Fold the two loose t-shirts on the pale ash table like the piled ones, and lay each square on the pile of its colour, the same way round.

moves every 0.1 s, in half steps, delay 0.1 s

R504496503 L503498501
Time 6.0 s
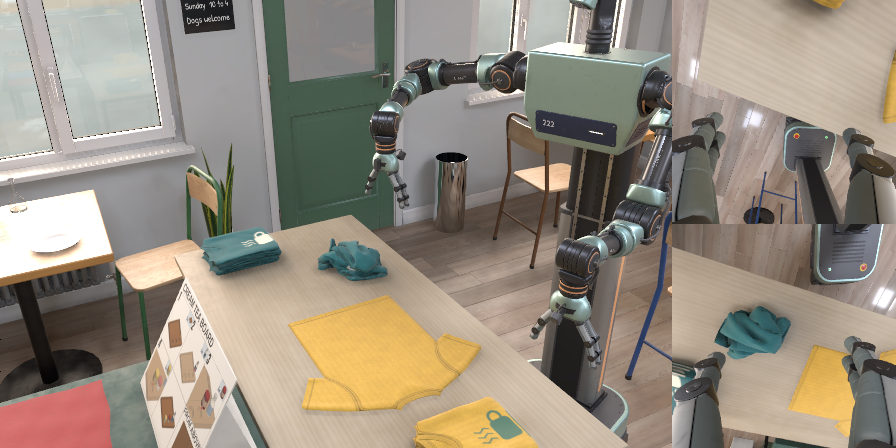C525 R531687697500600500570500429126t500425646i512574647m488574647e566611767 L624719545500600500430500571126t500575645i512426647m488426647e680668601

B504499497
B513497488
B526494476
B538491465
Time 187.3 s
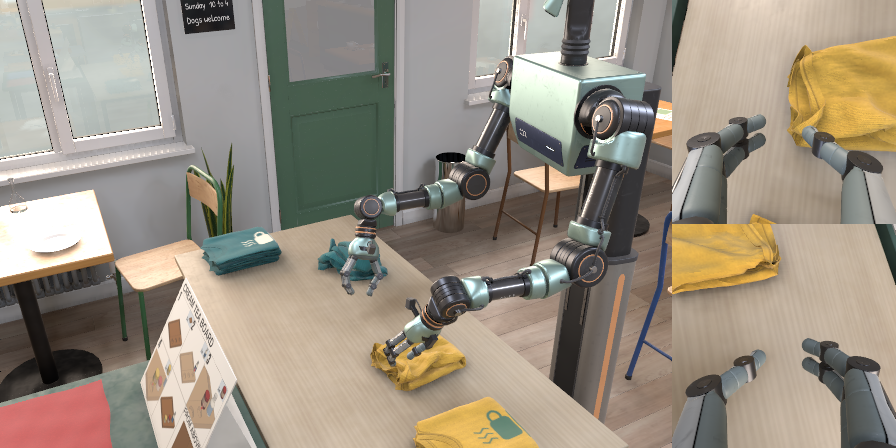C525 R509729633486587452405474480039t500471646i512528647m488528647e594670682 L532731555459587528585526546040t500529646i512472646m488472647e633673561

L526498455500490500500 B496499476
L527498456500490500500 B496499476
L527498456498490501500 B496498477
L524496456498490501500 B496498477
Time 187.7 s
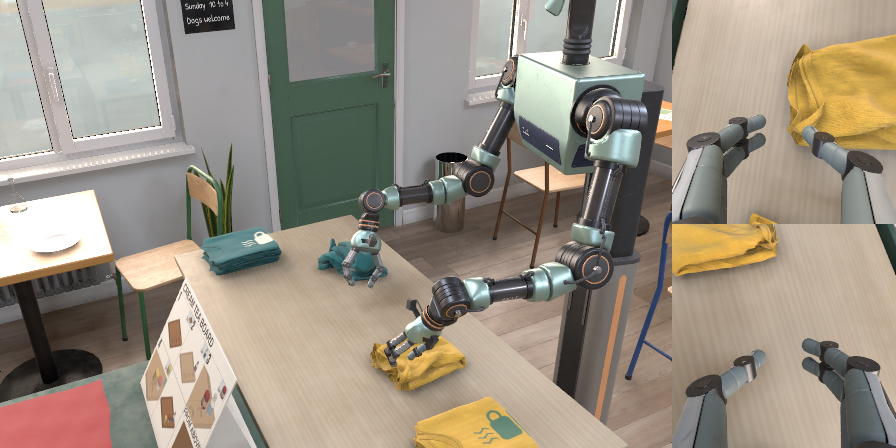C525 R510730644483587453404474487039t500471646i512528647m488528647e598670687 L532731555458587527585526547040t500529646i512472646m488472647e634672557

L524498460500492500500 B496499479
L521498462500492500500 B496500479
L522498464500492500500 B496499480
L522498464500492500500 B497499481
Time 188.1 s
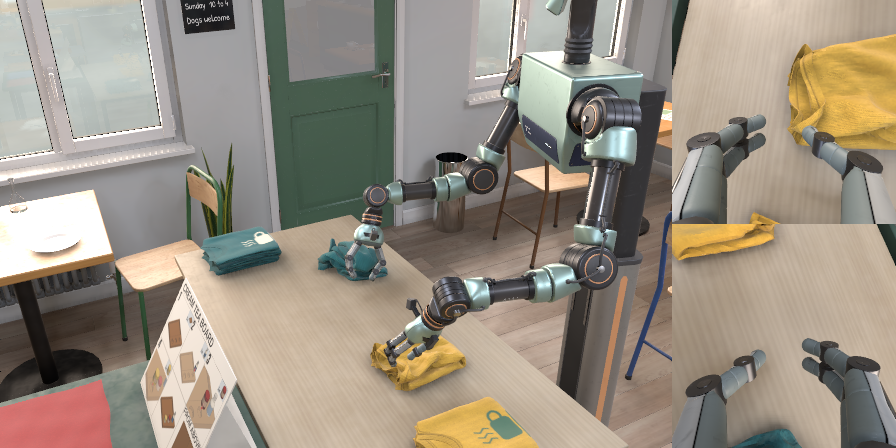C525 R512730654480587454404474492039t500471646i512528647m488528647e602670692 L532731555459587527585526547040t500529646i512472646m488472647e634671553

L519498467500492500500 B497499483
L517498473500494500500 B497499485
L515498476500494500500 B497499487
L512498480 B498500489
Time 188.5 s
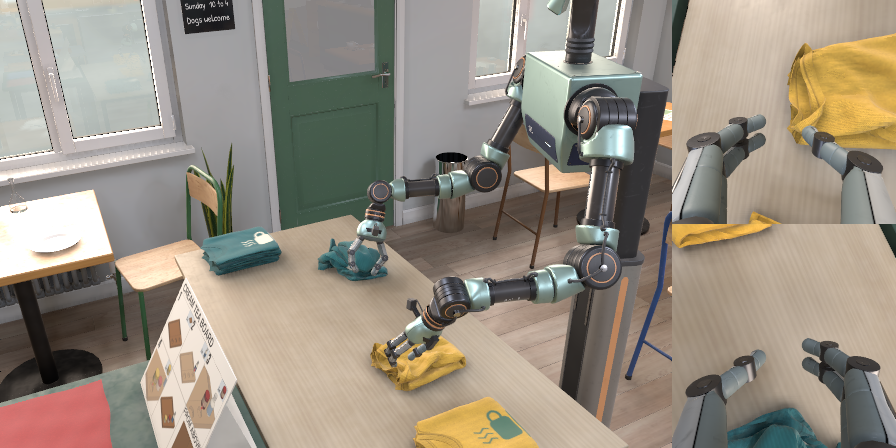C525 R514730661478587455403474497039t500471646i512528647m488528647e605670695 L532731555459587527585526547040t500529646i512472646m488472647e635669550

L511498483500496500500 B498500490
L510498485 B499500492
L508498489500498500500 B499499494
L505496493 B499500496
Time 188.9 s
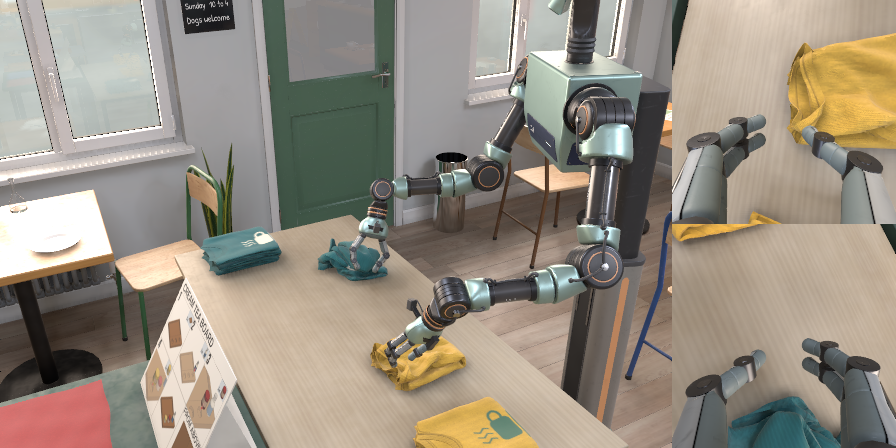C525 R515729664477587456403474499039t500471646i512528647m488528647e607670696 L532731554459587527585525547040t500529646i512472646m488472647e635668548

L504498498
hold
hold
hold
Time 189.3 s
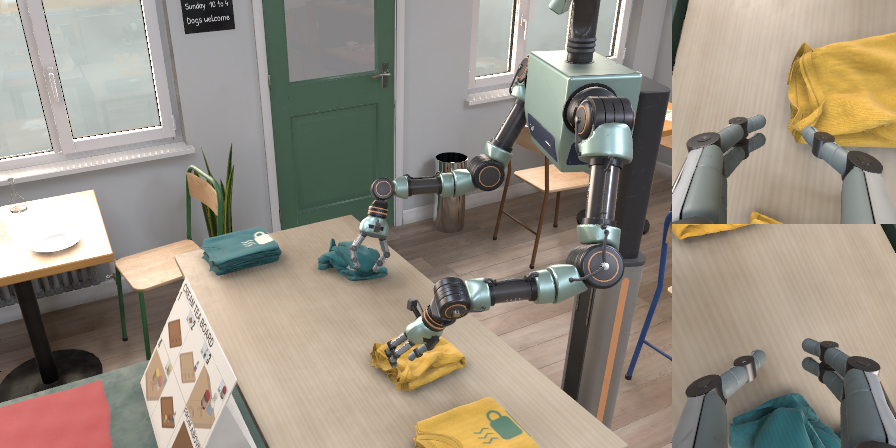C525 R515729665477587456403474499039t500471646i512528647m488528647e608670696 L532731554459587527585525546040t500529646i512472646m488472647e635668548

hold
hold
L505498513495498498500
L507502526491496496500
L509504538488496495500
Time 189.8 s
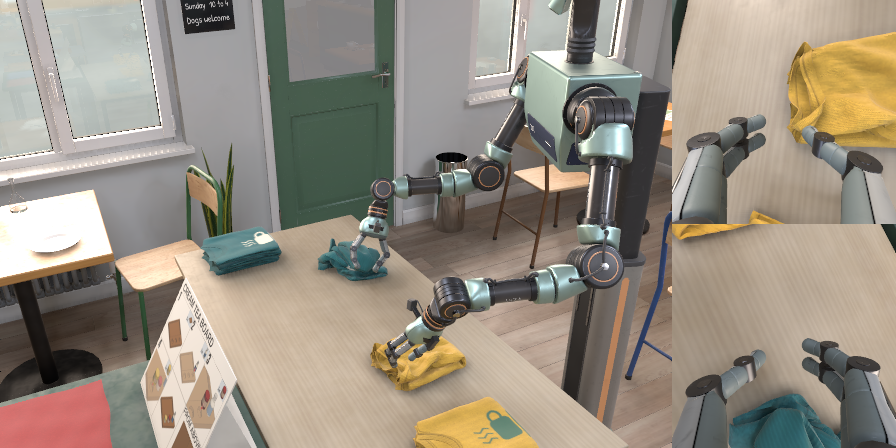C525 R515730665477587456403474499039t500471646i512528647m488528647e608670696 L533731556459588525585526547040t500529646i512472646m488472647e635669550

L507506544487496493500
L508506545484494491500
L505508545482492491500
L505512543482492491500
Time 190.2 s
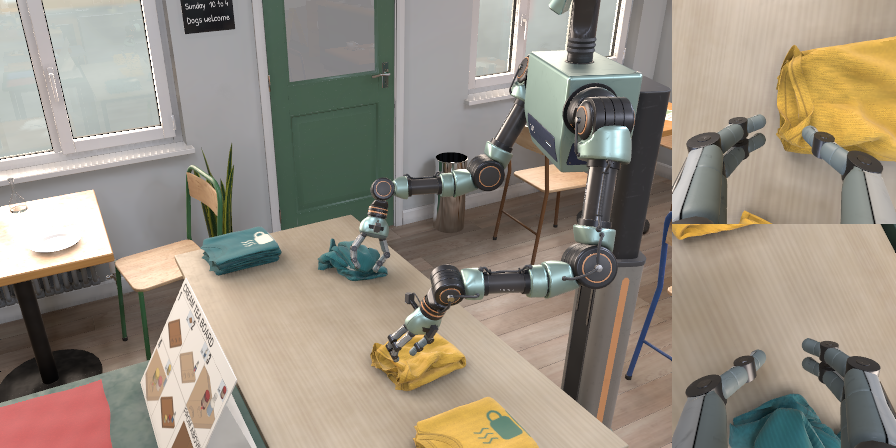C525 R515730665477587456403474499039t500471646i512528647m488528647e608670696 L534733564464592515584526547040t500529646i512472646m488472647e635674561

L503516539481492490500
L500518530481494490500
L499520523482494491500
L496522514487494493500
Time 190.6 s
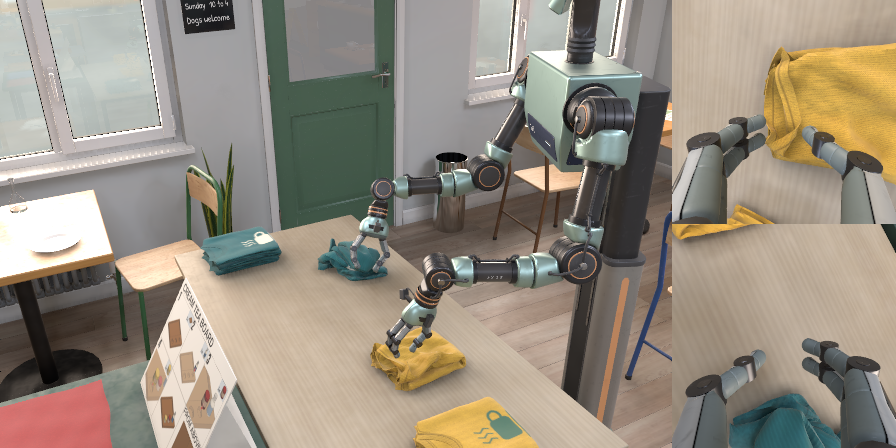C525 R515730665477587456403474499039t500471646i512528647m488528647e608670696 L534737570469595501584526548040t500529646i512472646m488472647e631676574

L496524505491496496500
L495522498
L494520497
L490510494
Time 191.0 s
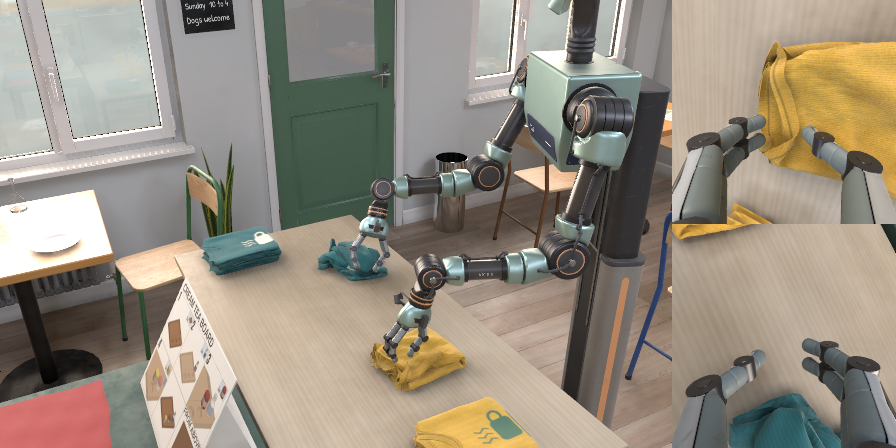C525 R515730665477587456403474499039t500471646i512528647m488528647e608670696 L533742571472596495583527549040t500529646i512472646m488472647e628676578

L484502491
L481498490
L481498490
L482498491
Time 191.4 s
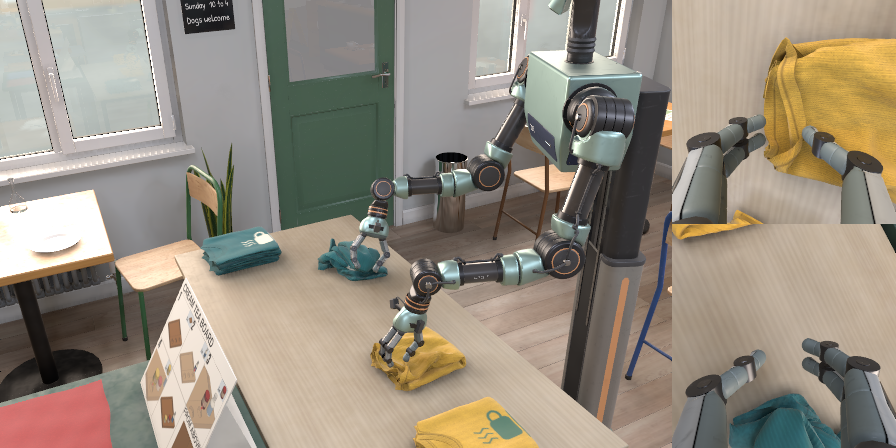C525 R515730665477587456403474499039t500471646i512528647m488528647e608670696 L529743569472596495583527549040t500529646i512472646m488472647e624675577

L482500491
L482498491
L481498490
L481498490
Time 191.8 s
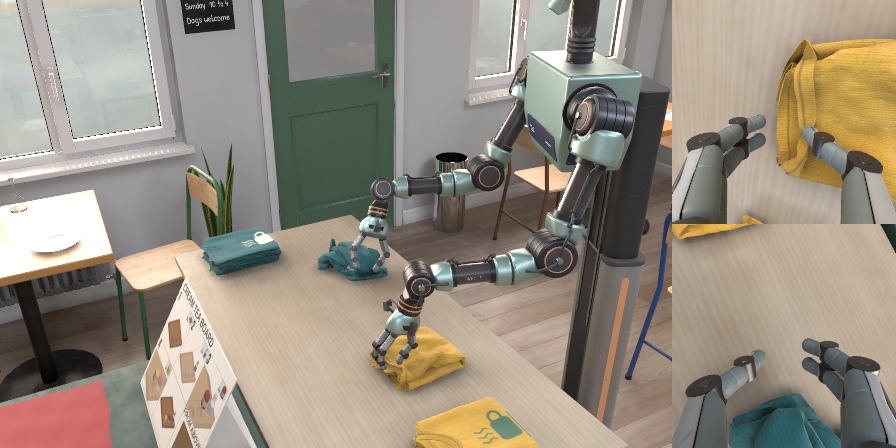C525 R515730665477587456403474499039t500471646i512528647m488528647e608670696 L525743567472596495583527549040t500529646i512472646m488472647e620674576

L484500491
L484498491
L483498489
L481496490
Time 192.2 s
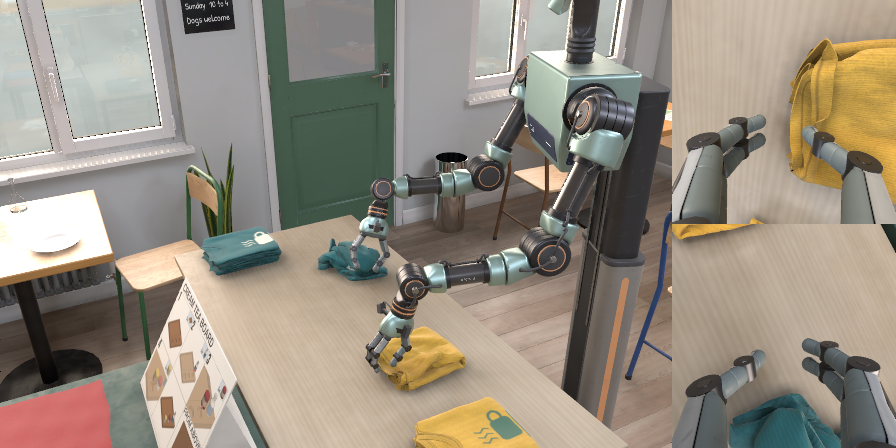C525 R515730665477587456403474499039t500471646i512528647m488528647e608670696 L521744565472596495583527549040t500529646i512472646m488472647e615672575

L482498491
L482496491
L484496491
L481494490
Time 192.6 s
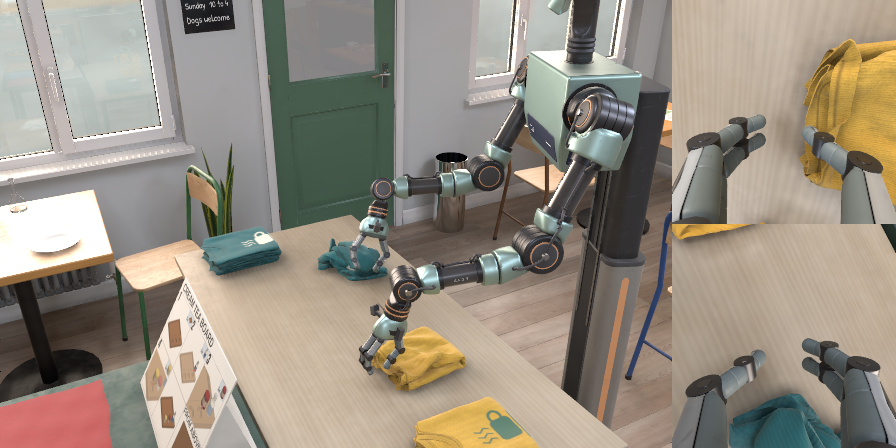C525 R515730665477587456403474499039t500471646i512528647m488528647e608670696 L517743563472596495583527549040t500529646i512472646m488472647e610670574

L485494492t500504500i500496500m500496500
L491486496t500512500i500488500m500488500
L501478502t500520500i500480500m500480500
L506470506t500520500i500479500m500480500
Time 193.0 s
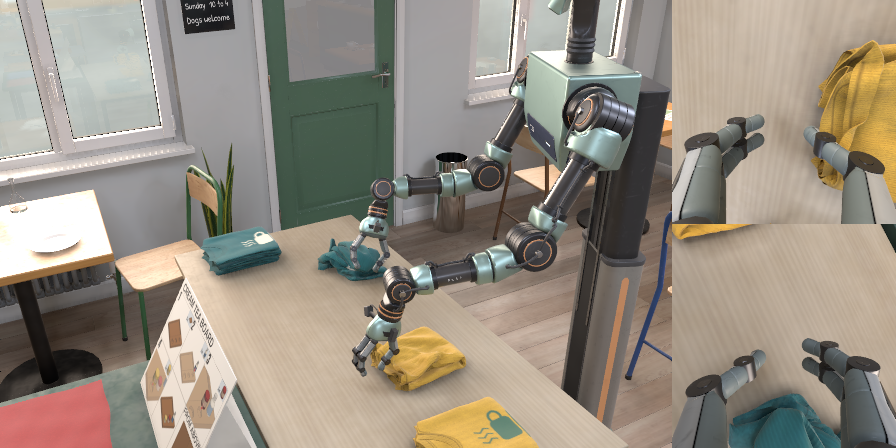C525 R515730665477587456403474499039t500471646i512528647m488528647e608670696 L514742562472596495583527549047t500533646i512469647m488468647e608668573

L506468508
L510468511501500497500
L513470511500500496500
L515472515501500493500
